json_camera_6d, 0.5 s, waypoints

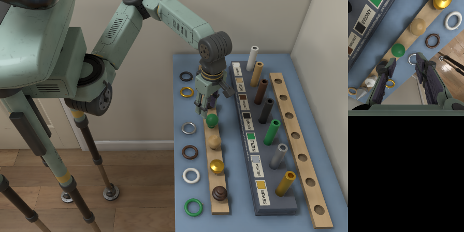R 110 -30 1000, 0 63 78, -74 52 -42, 45. Base. Camera 901, 0 -62 -78
{"arm": {"position": [0.110, -0.030, 1.000], "rotation": [0.669, 0.577, -0.469, -0.744, 0.523, -0.416], "gripper": 0.045}, "base": [0.000, 0.000, 0.000]}

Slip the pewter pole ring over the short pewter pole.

{"arm": {"position": [0.059, 0.016, 1.070], "rotation": [0.971, 0.184, -0.151, -0.238, 0.759, -0.607], "gripper": 0.069}, "base": [0.000, 0.000, 0.000]}
